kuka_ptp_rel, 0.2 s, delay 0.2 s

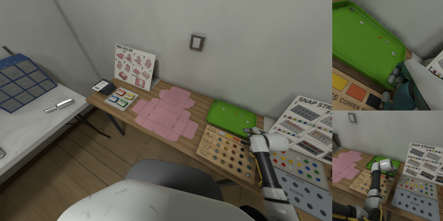R joints -3 32 101 16 -62 29, 435 -426 839, 0 1 -100, 94 -34 -1, 11, tips 17 28 106, 17 65 108, 7 44 74, -10 39 65, -22 39 59. Torso joints 404. Base. Camera 67 10 1498, 58 13 -80, 20 -98 -1

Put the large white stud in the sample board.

PTP_REL {A1 10.00, A2 -2.09, A3 -12.60, A4 0.97, A5 2.77, A6 -7.07}
GRIP(11.1)
SET_middle({middle_x 0.0, middle_y -0.2, middle_z 1.0})
